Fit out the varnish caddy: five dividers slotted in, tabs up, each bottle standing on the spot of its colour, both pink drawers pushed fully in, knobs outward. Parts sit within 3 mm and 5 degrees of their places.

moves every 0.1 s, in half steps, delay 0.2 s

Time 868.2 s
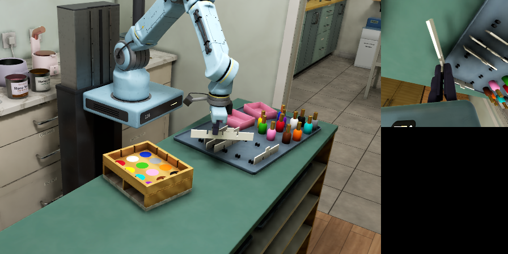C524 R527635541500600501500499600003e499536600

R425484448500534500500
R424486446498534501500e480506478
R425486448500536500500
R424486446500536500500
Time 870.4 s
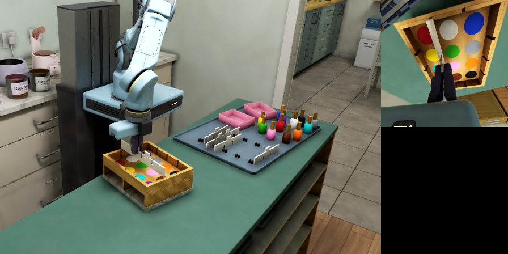C524 R474636503501600501574499568003e478548576

R499504498
R497502497
R496504502
R500502506
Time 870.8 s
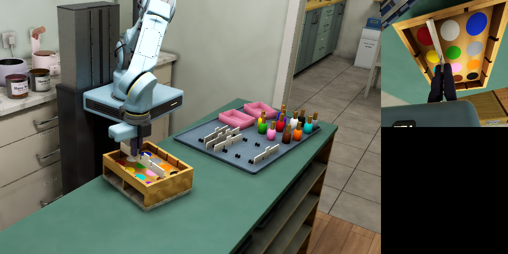C524 R474637503501600501574499568003e478549575

R502502504
R502502499
R501504497
hold
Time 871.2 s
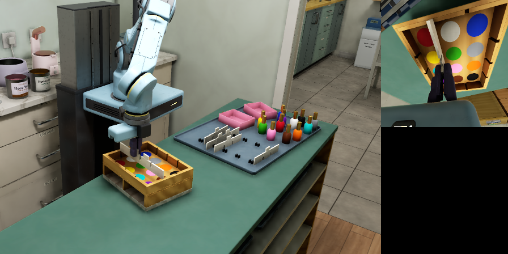C524 R473638503501600500574499568003e478549575

hold
R500498500
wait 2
R500508500
R500518500e509512496
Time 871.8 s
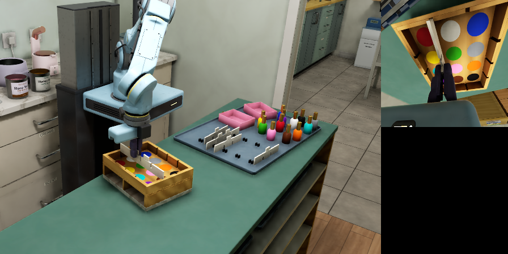C524 R474638503501600501574499568003e478550575

R500522500
R500520500
R500514500
R500510500
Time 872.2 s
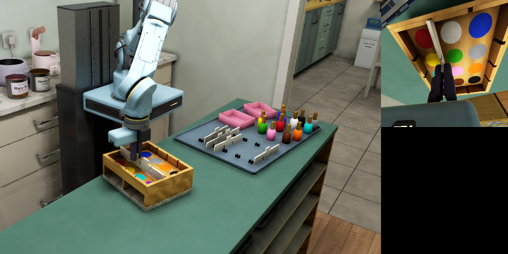C524 R474641503501600501574499568003e479551574

R500506500
hold
hold
R500502500500500500510
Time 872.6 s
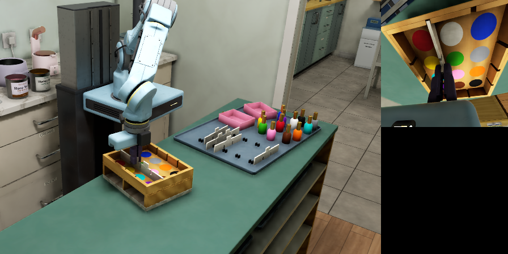C524 R474643503501600501574499568003e480552574

R500502500500500500509
hold
hold
R500490500
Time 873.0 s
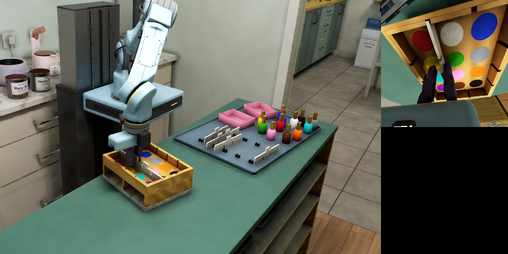C524 R474644503501600501574499568015e480553573

R501474502
R505458507500502500500
R512450514
R530458531500510500500
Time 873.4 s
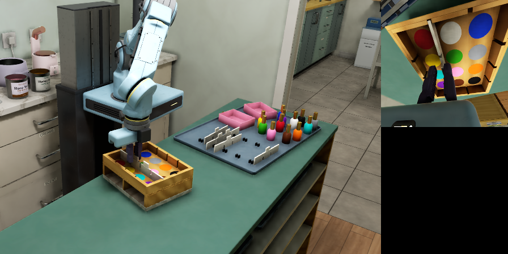C524 R474640503501600501574499568015e479551574

R549476556500520500500
R562494568500528500500
R562502568500534500500
R559504565500538500500
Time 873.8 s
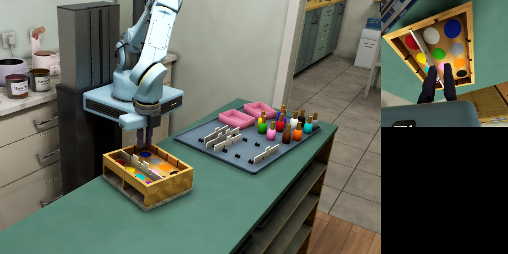C524 R483633514501600500582499557015e486542585

R559504567500538500500
R559504565501538502500
R558504563501536502500e550490553
R559504565500536500500e549492556
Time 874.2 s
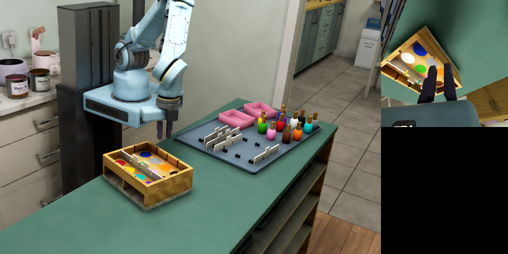C524 R494634527501600500594499535015e493538593

R559502567500538500500e545492557
R559502565500538500500e542492556
R558504563500536500500e540496555
R558506563500536500500e540498557
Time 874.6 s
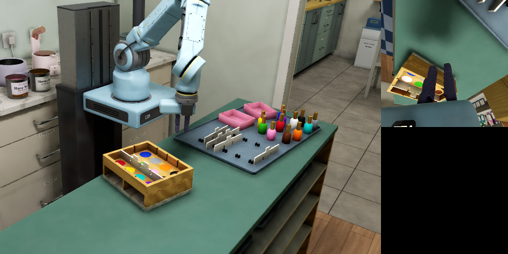C524 R507634541500600500600500507015e503536605

R557504565500536500500e539500558
R559504567502538499500e537502560
R559504565502538499500
R558504563500536500500
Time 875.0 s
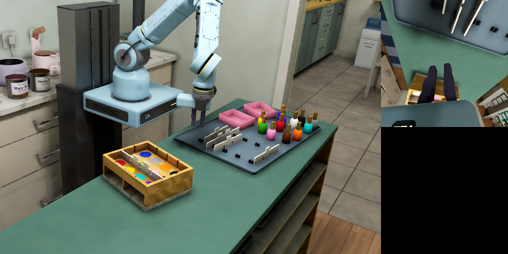C524 R519635555500600500598500480015e512535618

R558502563500536500500
R559504567500536500500
R560504568500536500500
R559510565500530500500
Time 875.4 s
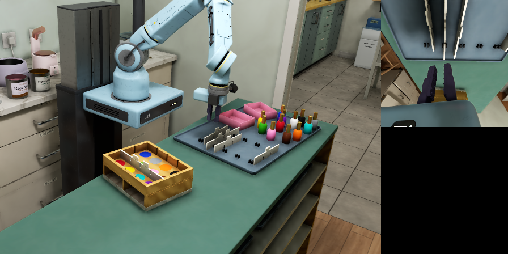C524 R532636568500600500589500454015e519536631

R550518555500520500500
R534526536500510500500
R516528517500504500500e519520514
R502522506e513516501
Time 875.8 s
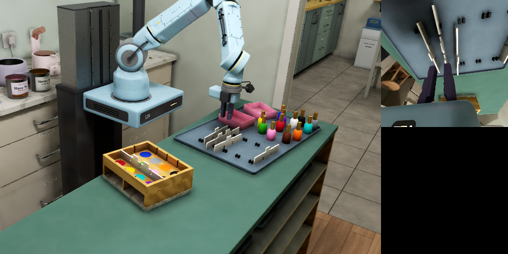C524 R543639581500600500578500437015e525540644

hold
hold
R500500500
hold
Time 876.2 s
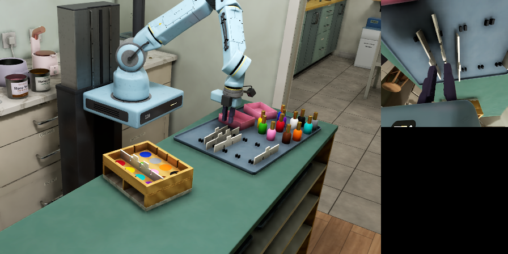C524 R544642582500600500577500437015e528543646

R502506499
R503516501
R505524502502500499500
R503526501
R500530500
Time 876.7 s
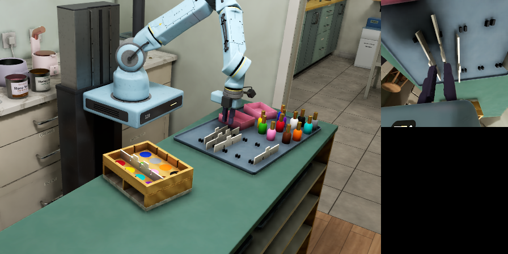C524 R545644582500600500577500437015e529544645

R500538500
R498536501
R498530501
R499516503
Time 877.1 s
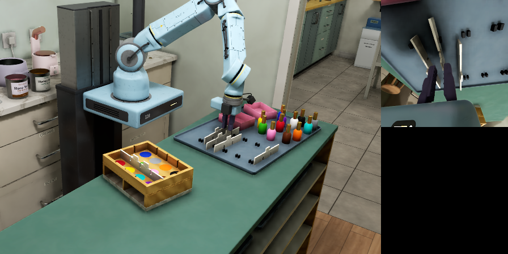C524 R545651583500600500577500437015e531547643

hold
hold
hold
R500500500500500500485
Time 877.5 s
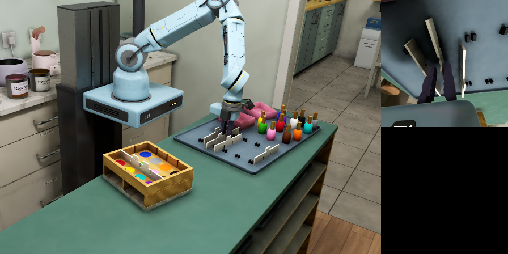C524 R545655583500600500577500437015e533549642

hold
hold
hold
hold
hold
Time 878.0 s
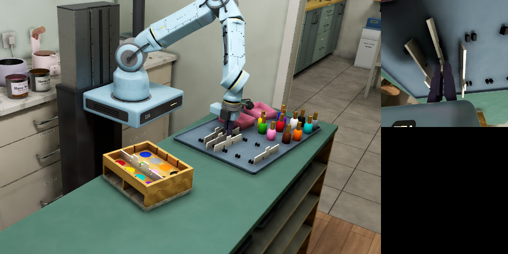C524 R545655583500600500577500437003e533549642

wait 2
R501492497
R501478497
R494456490500498500500
R481434475499492498500
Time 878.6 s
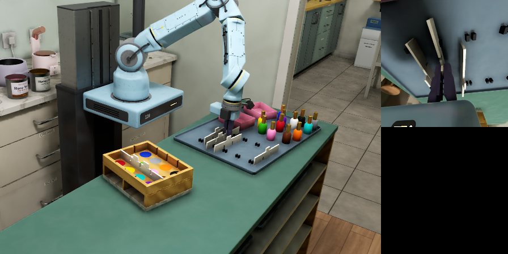C524 R545654583500600501577501437003e532549642

R467434462499484498500
R452450446500474500500
R447470439501466502500e469478450
R447480437500464500500
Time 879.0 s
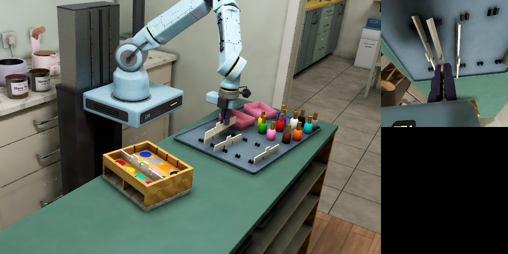C524 R540641577501600500583500444003e526541640

R448486441498464501500
R448486441498464501500
R447486439500464500500
R448486441500466500500
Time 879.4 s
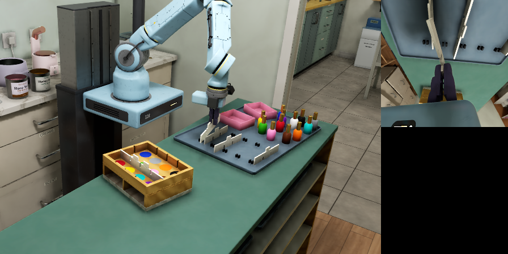C524 R528637564500600500595500468003e519537629

R447484439500464500500
R448484441500464500500
R447486439500464500500
R448486441498464501500
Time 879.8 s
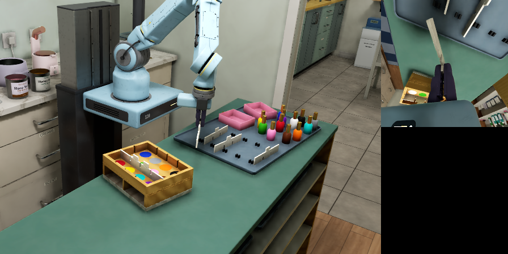C524 R515633549500600500600500498003e508534614

R448484441498464501500
R447484439500464500500e464504454
R447486439500464500500e464508454
R450486440500464500500e462508455
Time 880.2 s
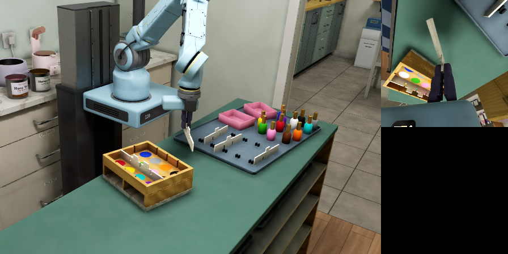C524 R506631538500600500598500522003e502534606

R448484441500464500500e460508454
R447486439500464500500e460510456
R446490440500464500500e460516454
R448496441500468500500
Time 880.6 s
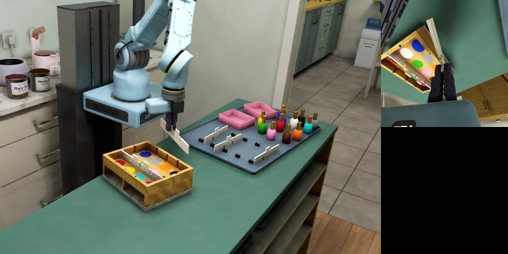C524 R494627525500600500588500547003e494536597

R455510447499474498500
R466536460499482498500
R482546477500490500500
R492538490
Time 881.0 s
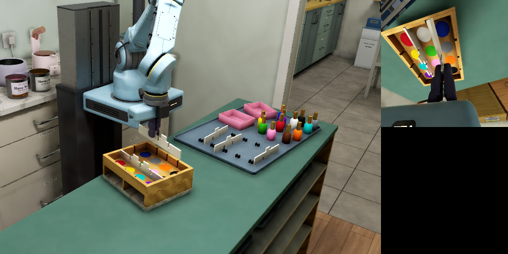C524 R483630512501600501575499566003e484542584

R497522499
hold
hold
hold
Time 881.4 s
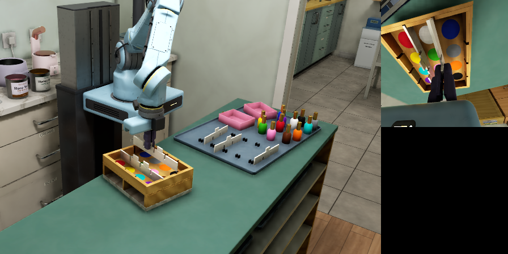C524 R482635511500600501574499568003e484544582

hold
R499504498
R499508498
R501510497
R502508499
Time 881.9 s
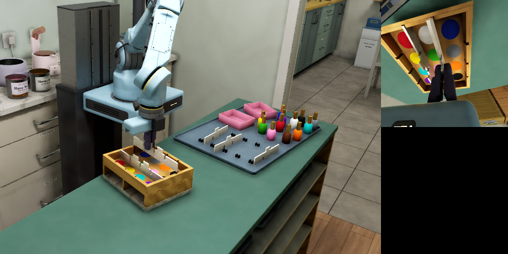C524 R482636511500600501574499568003e484545581

R501504502
R500502506
R499504503
R496502500
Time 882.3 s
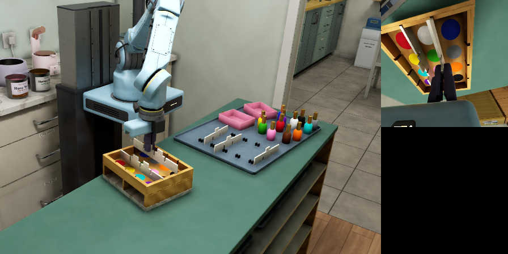C524 R482637511500600500574499568003e484545581

R497502499
R502504499
hold
hold
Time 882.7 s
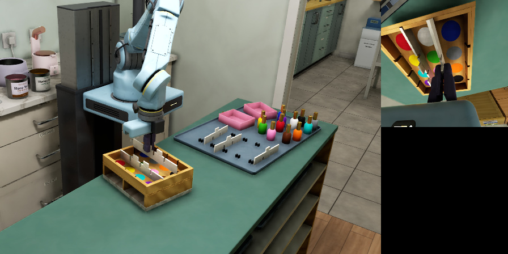C524 R482638511500600501574499568003e484545581

hold
R500508500
R500518500
R500522500
R500518500
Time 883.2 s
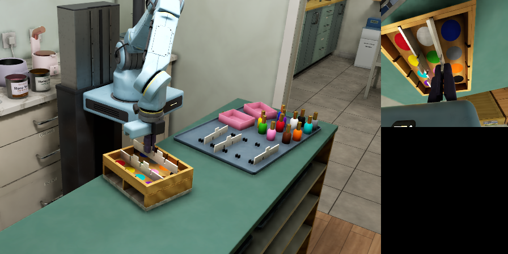C524 R482639511500600501574499568003e484546581

R500514500
R500510500
R500506500
hold
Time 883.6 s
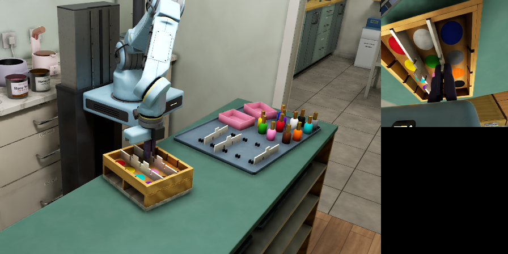C524 R482643511500600501574499568003e485548579

hold
R500502500500500500510
R500502500500500500509
hold
hold
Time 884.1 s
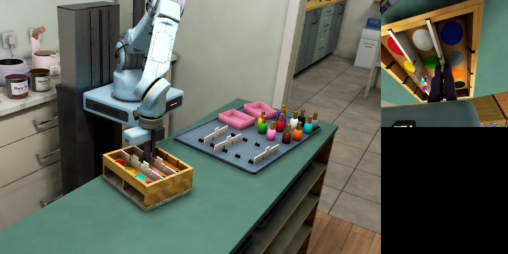C524 R482643511500600500574499568004e485548579

R500492500
R501476502
R507458506
R514448514500504500500
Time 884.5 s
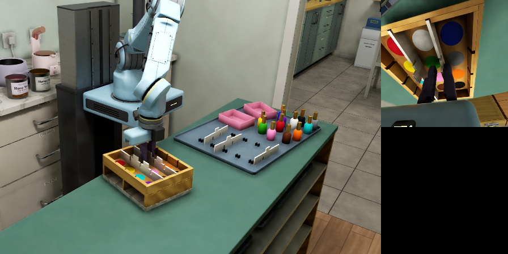C524 R482643511500600501574499568015e485548579

R528456527500512500500
R545478542500524500500
R554496549500532500500e545484542
R557502550500536500500e550490542
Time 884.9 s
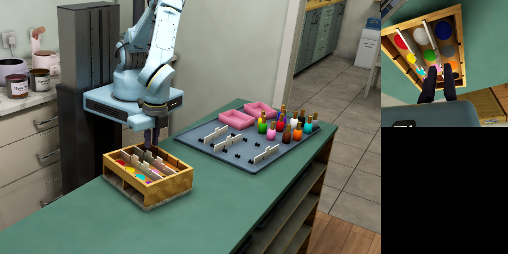C524 R485633514500600500577499564015e486542585

R549504547500536500500
R548504545500538500500
R551504546500538500500
R551504546500536500500
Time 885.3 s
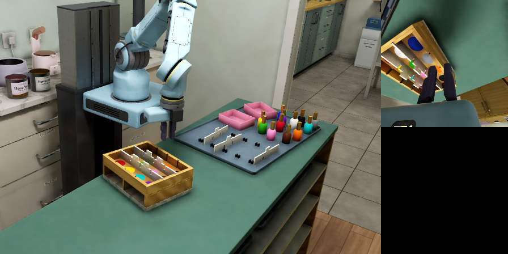C524 R497633525500600500590500543015e495539594

R548504545500536500500
R549504547502538499500
R551506546502538499500
R548506545500536500500
